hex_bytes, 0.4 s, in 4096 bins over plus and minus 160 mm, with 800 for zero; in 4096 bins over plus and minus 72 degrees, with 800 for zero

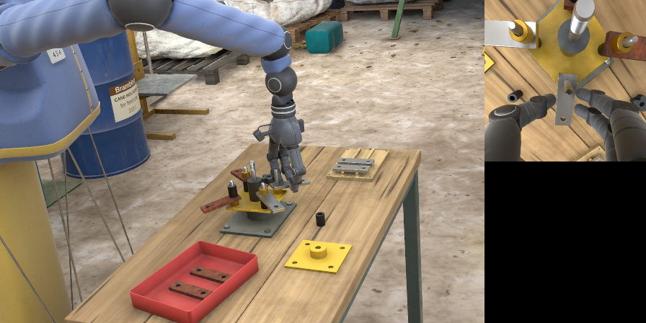R 29 732 1649, -3 100 1, -38 -2 92, 32, tips 0 -28 176, 15 27 177, -15 27 177. Base. Camera 816, -5 37 93, 99 12 0

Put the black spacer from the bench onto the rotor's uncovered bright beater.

7F1782614800800800C1A8007CF80380081080080081E801800800800
